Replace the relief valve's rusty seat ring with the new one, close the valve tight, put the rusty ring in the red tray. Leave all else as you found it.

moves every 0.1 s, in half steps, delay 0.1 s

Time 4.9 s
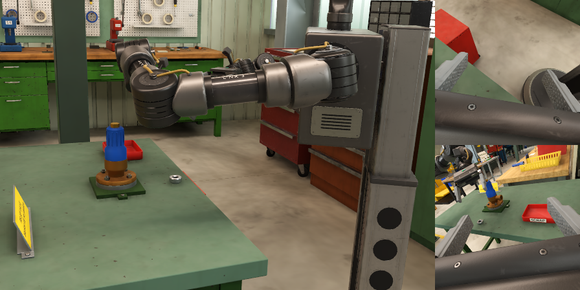C515 R491565692433507426426505567110e592589729 L473582615544567560573513433110e470544515

L447532470461512533500e495390550
L436520458461508533500e505388548
L426506448462504534500e512392543
L421494441465502533500e517400537
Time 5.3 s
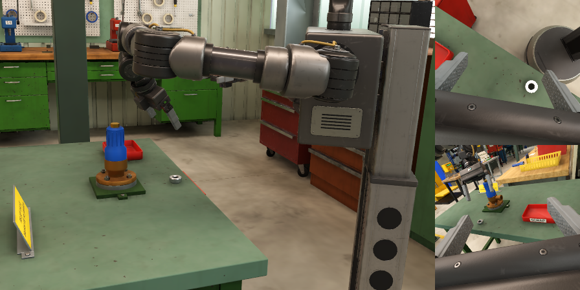C515 R491565692433507426426505567110e592589729 L459585606529588538567510426110e470522524

L422484437468502530500e521410535
L425478434470502527500e523420532
L433476433471502523500e523432529
L442476435472502521500e523442526
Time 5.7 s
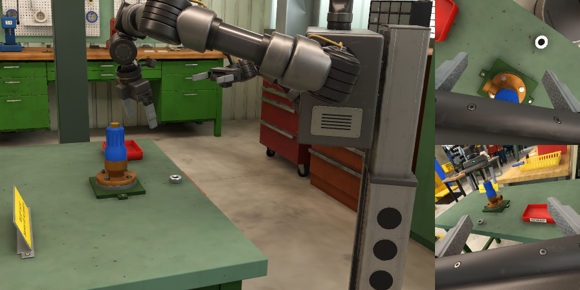C515 R491565692433507426426505567110e592589729 L446581594514597521565507424110e475506530

L453478441476502517500e521452522
L459478446480502515500
L467478452483500512500
L473480460484500510500
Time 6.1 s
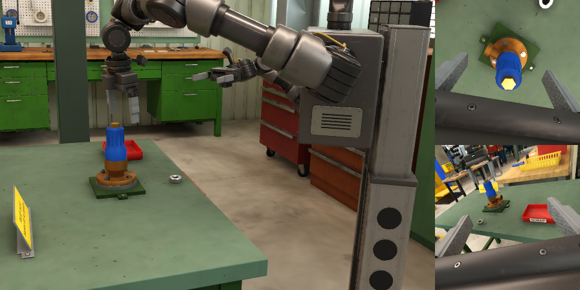C515 R491565692433507426426505567110e592589729 L438577583504600506563502423110e478498534

L478484470488500508500
L485486480492502507500
L492492488
hold
